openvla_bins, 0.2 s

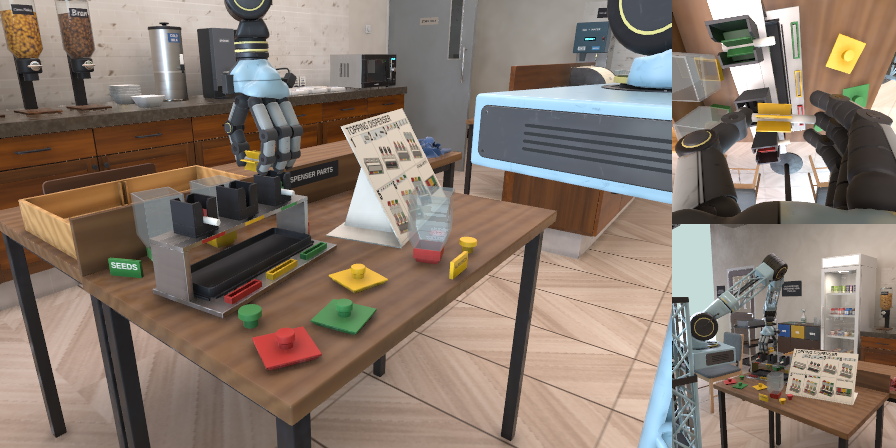R -143 -124 906, 3 95 31, 74 18 -65, 82, tips 0 -54 176, 30 42 178, 0 51 178, -30 42 178. Base. Camera 409, -1 -94 -33

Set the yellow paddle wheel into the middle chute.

105 125 134 128 104 122 112 128 128 128 128 128 128 128 128 128 128 128 128 128 128 128
